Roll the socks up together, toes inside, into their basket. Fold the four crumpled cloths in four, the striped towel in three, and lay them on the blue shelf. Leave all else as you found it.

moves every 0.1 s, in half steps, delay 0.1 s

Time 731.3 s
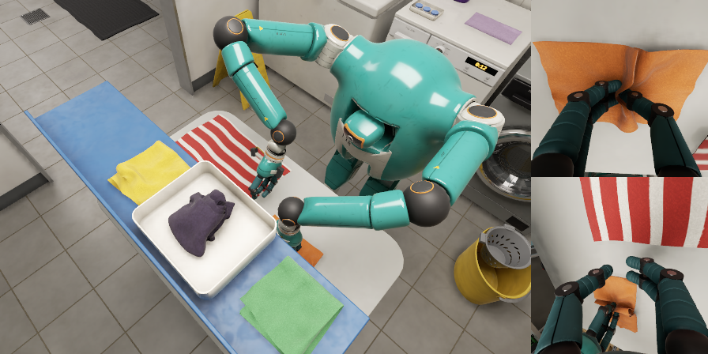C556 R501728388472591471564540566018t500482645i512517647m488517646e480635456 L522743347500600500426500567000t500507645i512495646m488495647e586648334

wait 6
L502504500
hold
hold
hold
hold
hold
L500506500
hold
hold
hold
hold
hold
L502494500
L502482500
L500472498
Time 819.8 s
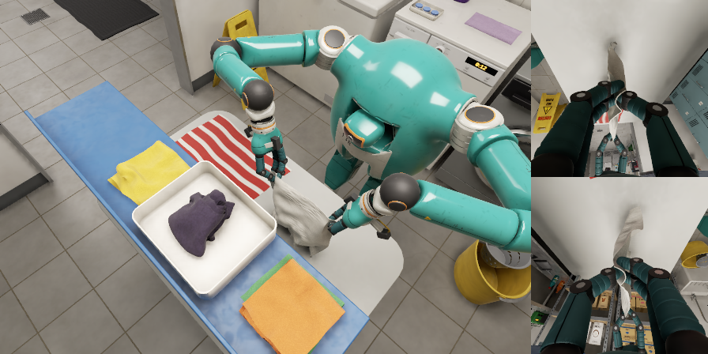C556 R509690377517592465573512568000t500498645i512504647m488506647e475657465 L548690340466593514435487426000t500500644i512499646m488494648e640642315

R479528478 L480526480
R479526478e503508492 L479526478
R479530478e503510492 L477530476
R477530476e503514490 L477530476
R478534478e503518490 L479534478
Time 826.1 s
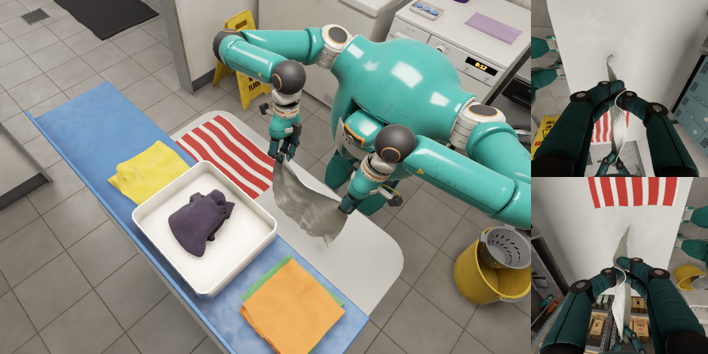C556 R515675383498599484570513570000t500498645i512504647m488506647e479642453 L554675346484599496432486428000t500500644i512499646m488495648e630630319

hold
hold
hold
hold
hold
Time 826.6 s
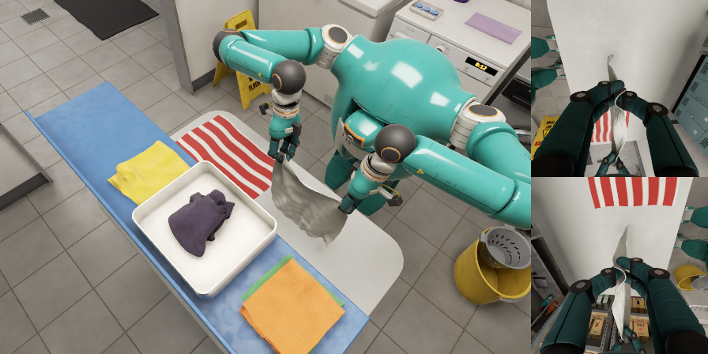C556 R514675383498599484570513570000t500498645i512504647m488506647e479642453 L554675346484599496432486428000t500500644i512499646m488495648e630630319

hold
hold
hold
hold
hold
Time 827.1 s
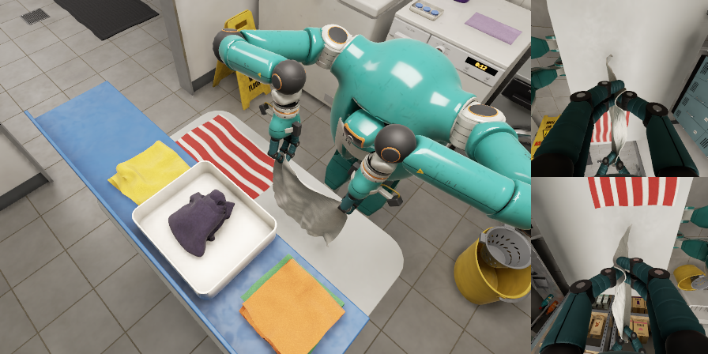C556 R514675383498599484570513570000t500498645i512504647m488506647e479642453 L554675346484599496432486428000t500500644i512499646m488495648e630630319

hold
hold
hold
hold
hold
hold
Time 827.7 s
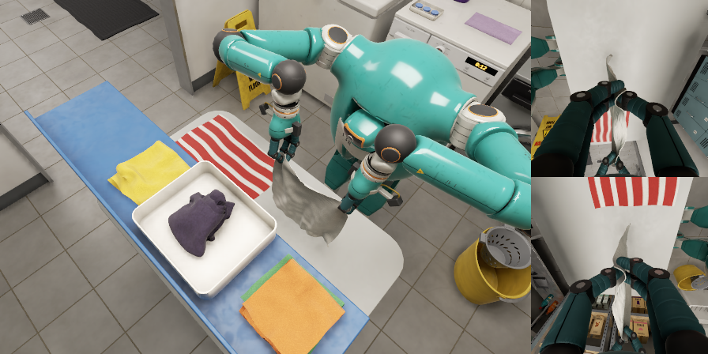C556 R515675383498599484570513570000t500498645i512504647m488506647e479642453 L554675346484599496432486428000t500500644i512499646m488495648e630630319

hold
hold
hold
hold
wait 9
R500508500 L502506498
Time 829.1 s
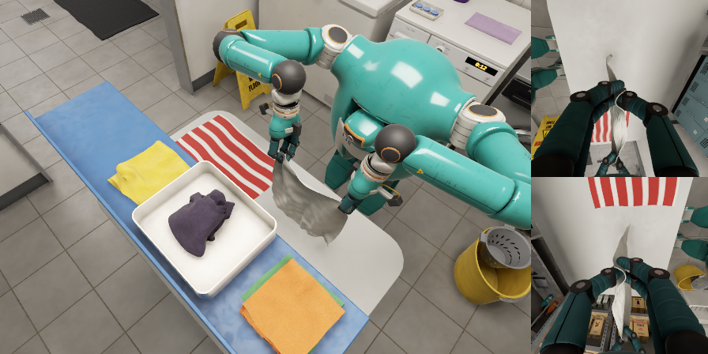C556 R515675383498599484570513570000t500498645i512504647m488506647e479642453 L554675346484599496432486428000t500500644i512499646m488495648e630630319

R498514502 L502514498
R498520502 L502520496
R496522500 L502522496
R494524499 L501526494
R493526495 L497528492e502506498
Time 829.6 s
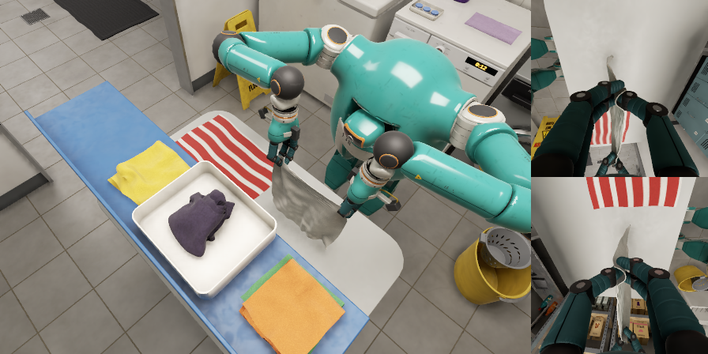C556 R514680384498599484570513570000t500498645i512504647m488506647e479644454 L554680345484599496432486428000t500500644i512499646m488495648e631632319

R489528491 L491528489
R487528487 L488524485
R484524486 L486524483
R486522485 L486522485
R486518485 L486518485
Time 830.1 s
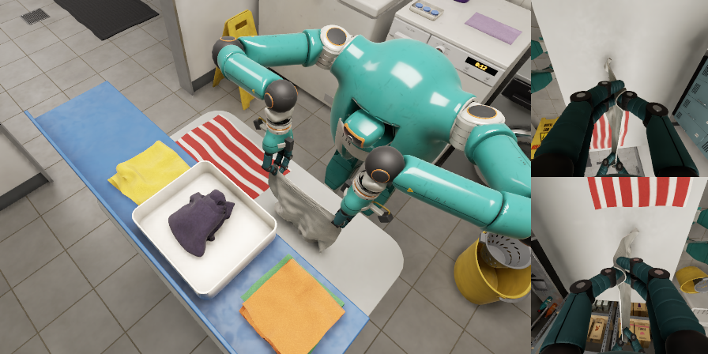C556 R511686381498599484570513570000t500498645i512504647m488506647e478648454 L552686342484599496432486428000t500500644i512499646m488495648e630634318

R487516487 L488516485
R489514487 L489514487
R491510489 L489510489
R493504495
hold
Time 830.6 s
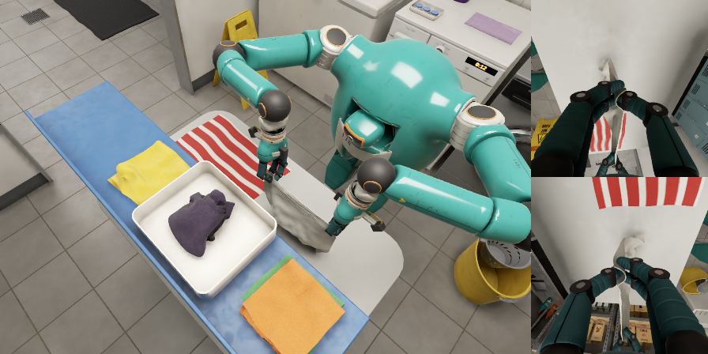C556 R508690378498599484570513570000t500498645i512504647m488506647e478651452 L548691339484599496432487428000t500500644i512499646m488495648e628637317

R500500500
hold
hold
hold
hold
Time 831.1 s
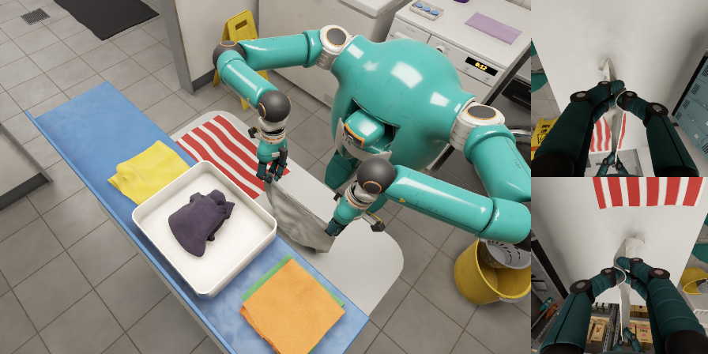C556 R508690377498599484570513570000t500498645i512504647m488506647e478651452 L548691339484599496432486428000t500500644i512499646m488495648e628637317

hold
hold
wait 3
R502486504 L502486504
R507472507 L507474505502500500500
R509466509502500498500 L509466509
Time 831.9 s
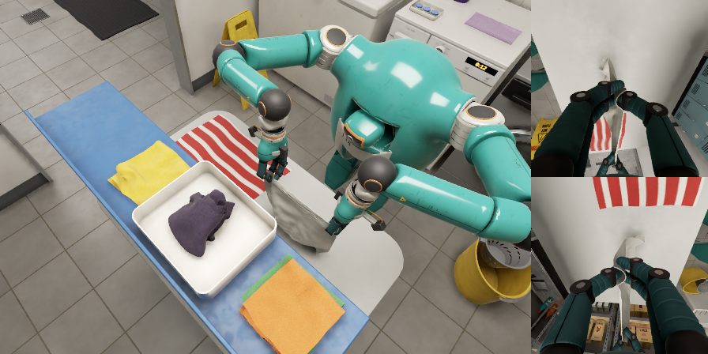C556 R508688378498599483570513570000t500498645i512504647m488506647e478651452 L549689339484599496432486428000t500500644i512499646m488495648e628637317

R511470511 L511468511502500498500
R511470511502500498500e502476502 L511470513
R514470515502500498500 L514472515504500496500
R518474518506500495500 L518474518506500495500
R521478522508498495500 L520478520506502495500e507482505
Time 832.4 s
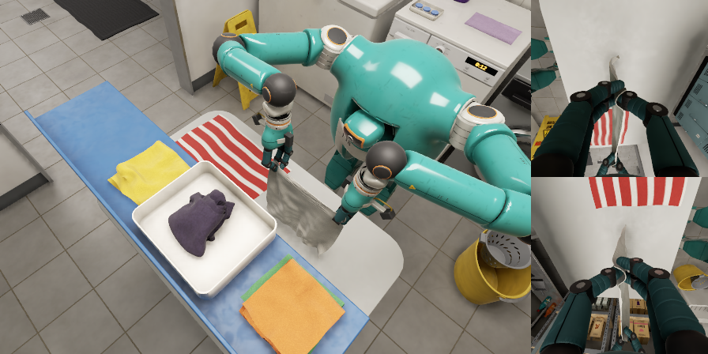C556 R511680381500599485570510571000t500498645i512504647m488506647e479645453 L552680342486599499432490428000t500500644i512499646m488495648e629633318

R523482526509498491500 L525482525509502491500
R528482531513498489500 L530482531513502489500
R534484535515498488500e503476508 L534486536515502486500
R538488538515498486500e503470512 L537490540515502486500
R539492542515498486500 L539492542515502486500
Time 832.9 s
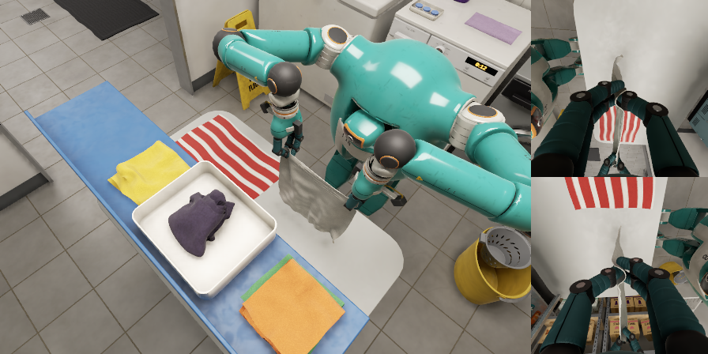C556 R519675389510599495569497572000t500498645i512504647m488506647e479642453 L560676351496600509430503428000t500500644i512499646m488495648e631630319

R539498542515498486500 L541498542514502484500
R539500542515498486500 L539500540515502486500
R539500542515498486500 L539502540513502487500
R539502540513498489500m500474485 L539502540513502487500
R537502540513498489500 L539502540513502489500e510496501
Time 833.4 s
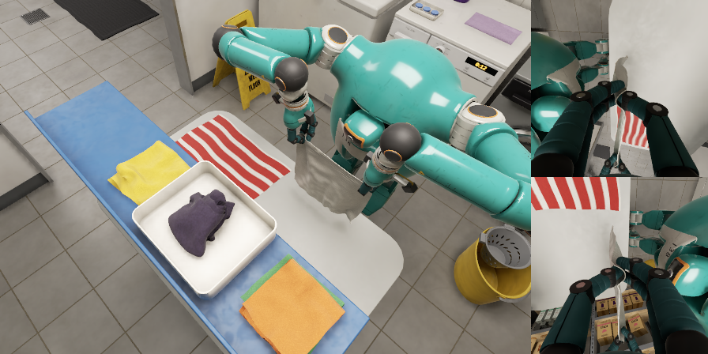C556 R531675401522597508566479572000t500498645i512504647m488506647e479641455 L571675362508598521431521431000t500500645i512499646m488495648e632630319

R534502538513498489500e497500508 L536504536513502489500
R534502535511498489500 L534504535511500489500
R532504533509498491500 L532504533511500491500
R530506531509498491500 L530504531509502493500
R527506529509500493500 L527506529507502493500
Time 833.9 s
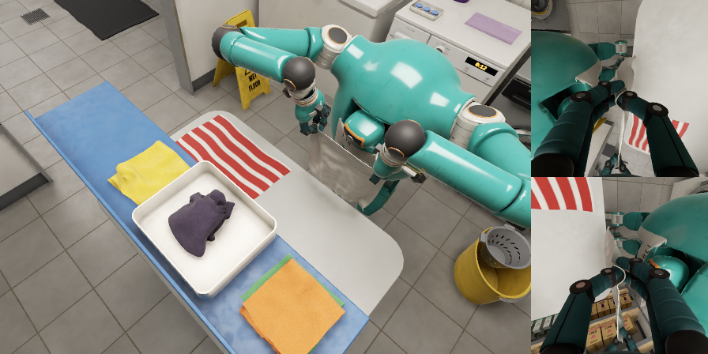C556 R540676411531593518563466570000t500498645i512504647m488506647e478641456 L581676372518594530433534434000t500500645i512499646m488495648e635630319

R525506527507500493500 L525508527507502493500
R523506524505498493500 L523508524507500493500
R521508522506498495500 L521508522508500495500
R519508522506500495500 L518508520506500495500
R518506518506500495500 L518506518506502495500
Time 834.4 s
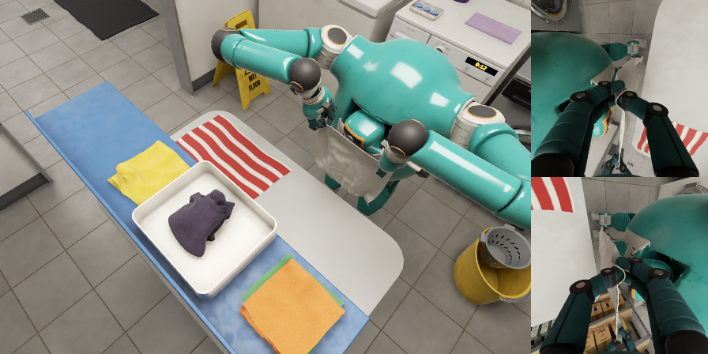C556 R547677418536590523560459568000t500498645i512504647m488505647e478644457 L587678379523591536434541437000t500500645i512499645m488495648e636632318

R511504511 L511504513
R502502504
Re500494504 Le502492502
hold
hold
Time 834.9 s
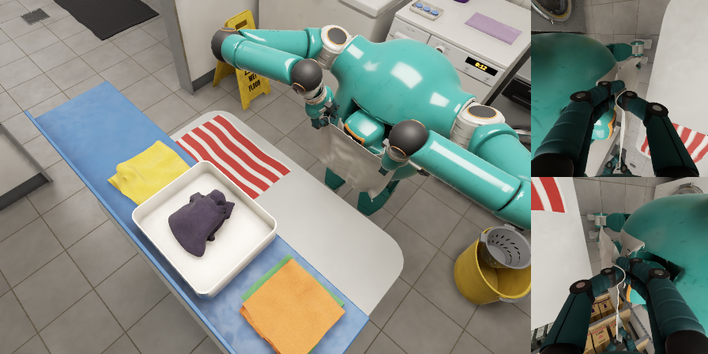C556 R549678420537589525559456568000t500498645i512504647m488505647e477644457 L589679381524590537434544438000t500500645i512499645m488495648e636632318

R500500500
hold
hold
hold
hold
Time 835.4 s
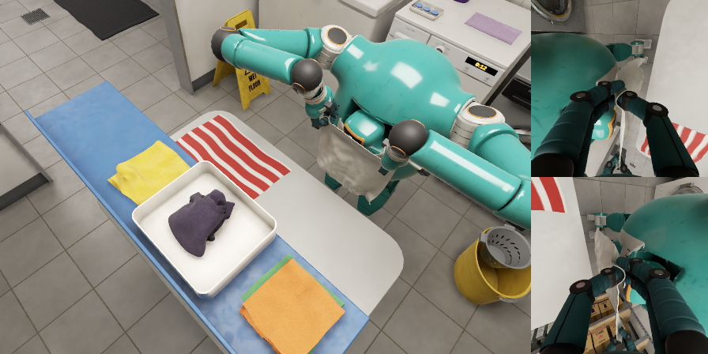C556 R549678420537589525559456568000t500498645i512504647m488505647e477644458 L589679381524590537434544438000t500500645i512499645m488495648e636632318

hold
hold
hold
hold
hold
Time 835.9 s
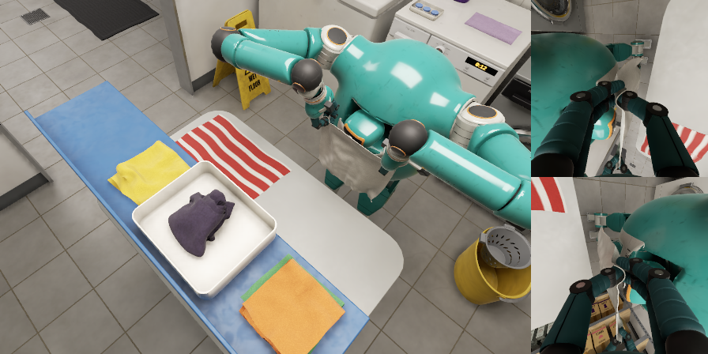C556 R549678420537589525559456568000t500498645i512504647m488505647e477644458 L589679381524590537434544438000t500500645i512499645m488495648e636632318

hold
hold
hold
hold
hold
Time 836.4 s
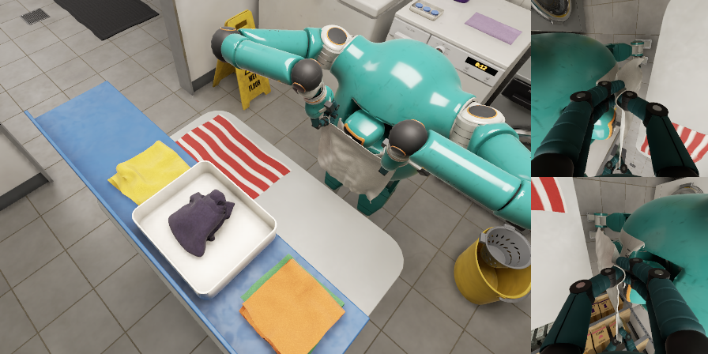C556 R549678420537589525559456568000t500498645i512504647m488505647e477644458 L589679381524590537434544438000t500500645i512499645m488495648e636632318

hold
hold
hold
R500510500 L500510498
R500520498 L500520498
R498526498 L498526498
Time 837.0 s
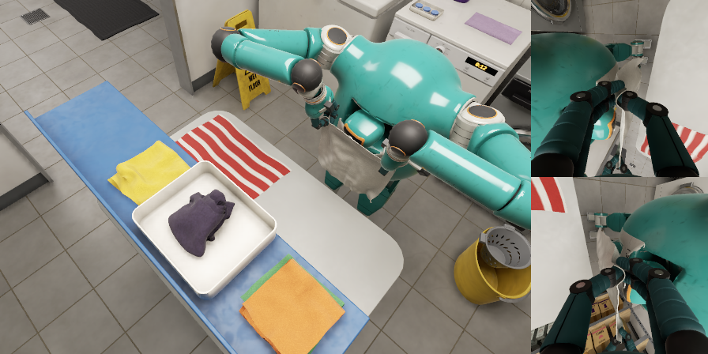C556 R549679420537589525559456568000t500498645i512504647m488505647e477644458 L589679381524590537434544438000t500500645i512499645m488495648e636632318

R498526498 L498526498
R498528498 L498526498
R498528498 L498526498
R498528498 L498528498
R498530498 L498532498
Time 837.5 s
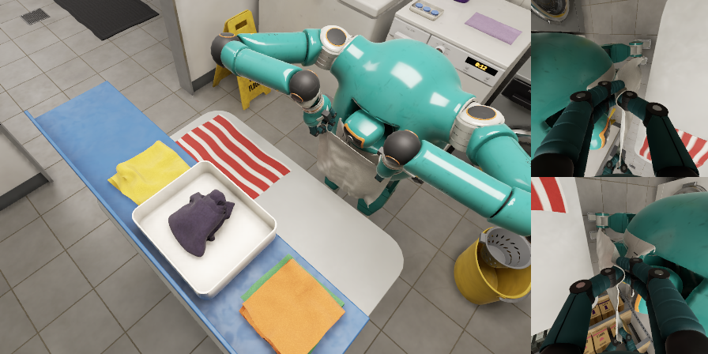C556 R548686419537589525559456568000t500498645i512504647m488505647e477649458 L589686381525590537434544438000t500500645i512499645m488495648e636636317

R498532498 L498534498
R498536498e498516504 L498534498
R498538498e498516502 L498536496
R498538498e498520502 L498538496e498514496
R498542498e498524500 L498542498e496516496
